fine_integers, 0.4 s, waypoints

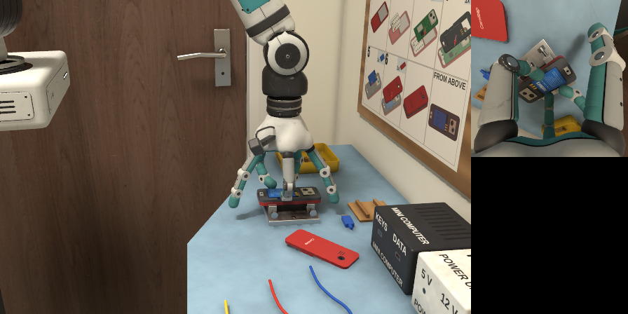R 547 -112 36, 0 0 -100, 14 99 0, 34, tips 0 -27 133, 90 -29 145, 15 19 133, -15 19 133, -89 -29 145. Camera 301 -857 400, 20 91 -35, 98 -21 -1
54685,-11233,3569,-2187,-31324,54,3383,0,-2668,13284,8961,-2944,14505,1469,1890,13261,-1478,1908,13260,-8875,-2906,14545

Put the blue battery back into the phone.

54672,-11236,3566,-2182,-31320,53,3698,0,-2895,13241,8948,-2951,14512,1559,2000,13266,-1572,2016,13264,-8944,-2916,14501
